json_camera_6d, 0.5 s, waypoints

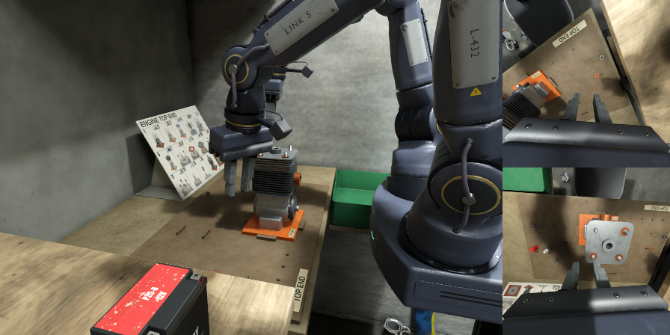R 52 -117 877, -5 95 32, -15 31 -94, 26. L -26 37 616, -10 89 44, -79 20 -58, 26. Base. Camera 1242, -1 -95 -31
{"right": {"position": [0.052, -0.117, 0.877], "rotation": [0.987, 0.097, -0.131, -0.155, 0.309, -0.938], "gripper": 0.026}, "left": {"position": [-0.026, 0.037, 0.616], "rotation": [0.609, 0.402, -0.684, -0.787, 0.203, -0.582], "gripper": 0.026}, "base": [0.000, 0.000, 0.000]}

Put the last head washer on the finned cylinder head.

{"right": {"position": [0.112, -0.151, 0.969], "rotation": [0.829, -0.161, 0.535, 0.559, 0.256, -0.789], "gripper": 0.026}, "left": {"position": [-0.062, 0.108, 0.638], "rotation": [0.733, 0.650, -0.202, -0.479, 0.282, -0.831], "gripper": 0.026}, "base": [0.000, 0.000, 0.000]}
